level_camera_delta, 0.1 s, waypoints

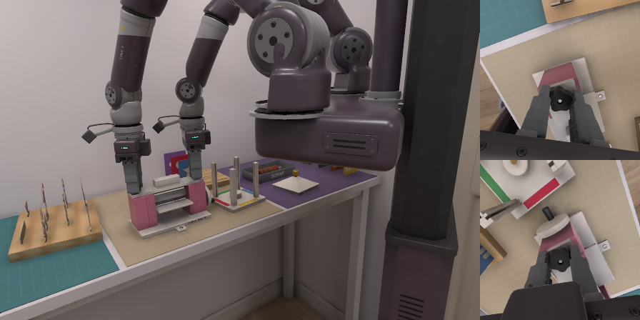R -132 266 833, 0 100 0, 28 0 -96, 28. L -270 266 736, -1 100 0, -10 0 99, 27. Base. Camera 388, -1 27 96, 100 3 0

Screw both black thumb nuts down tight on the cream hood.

R500500501500500500520 L500500499500500500520 B500500500
